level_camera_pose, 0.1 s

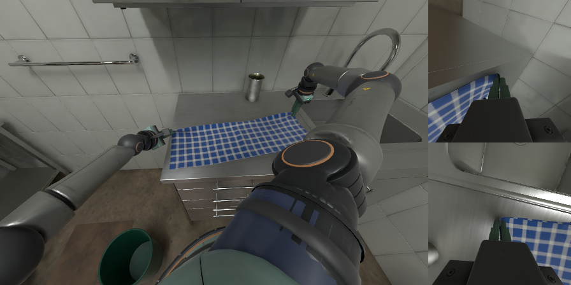R 416 457 616, 10 98 15, 20 13 -97, 3. L -198 448 464, 23 54 81, -44 -69 58, 2. Head -48 48. Camera 1396, 0 74 67, 100 0 0
R604614404510598515520513403003 L451612366523554581456431558002 E500500

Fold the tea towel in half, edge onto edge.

R603616406509598516521514403002 L450614368522550584454430554002
